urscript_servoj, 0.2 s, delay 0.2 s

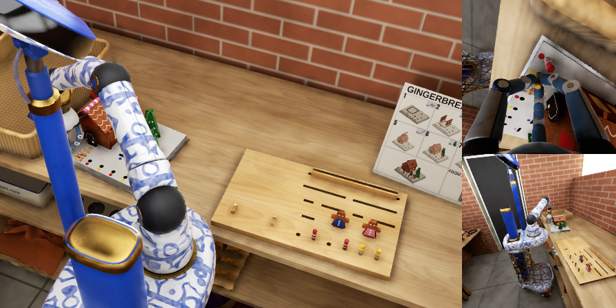R joints -46 60 21 70 -22 53 77, 367 496 860, -1 1 -100, 99 -10 -1, 8, tips 0 -14 146, 10 5 147, -10 6 146. Torso joints 575. Base. Camera -697 -444 2216, 65 24 -72, 38 -92 3
servoj([-0.8066, 1.0466, 0.3685, 1.2235, -0.3847, 0.9323, 1.3370])
rq_move(240)
set_thumb([0.000, -0.014, 0.146])
set_index([0.010, 0.005, 0.147])
set_middle([-0.010, 0.006, 0.146])
set_torso([0.575])
set_base([0.000, 0.000, 0.0000])

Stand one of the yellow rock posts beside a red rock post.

servoj([-0.8072, 1.0493, 0.3678, 1.2219, -0.3850, 0.9315, 1.3371])
rq_move(221)
set_thumb([0.000, -0.020, 0.146])
set_index([0.017, 0.009, 0.147])
set_middle([-0.016, 0.009, 0.147])
set_base([0.000, 0.000, -0.0001])
